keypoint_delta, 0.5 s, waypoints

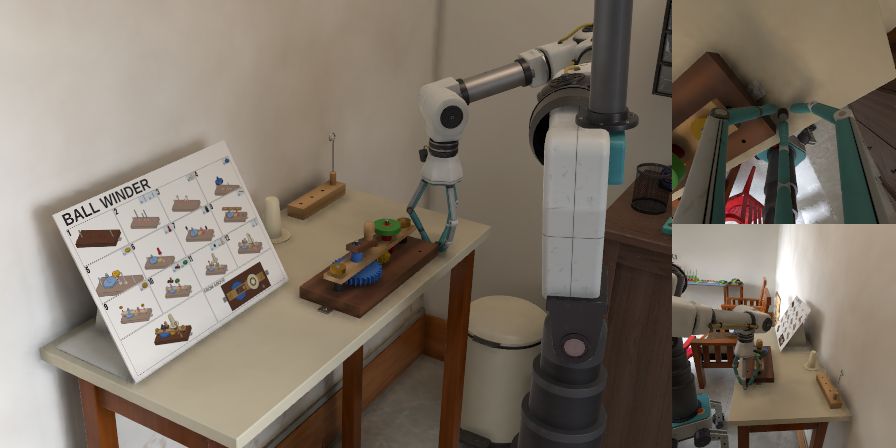R 223 855 1722, 0 100 0, 99 0 -13, 24, tips 0 -19 199, 16 9 200, -16 9 200. Base. Camera 869, 0 43 90, 100 -1 0

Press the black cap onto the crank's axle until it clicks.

R500500500524500497477500503t500505500i492496500m505497500 B500500500
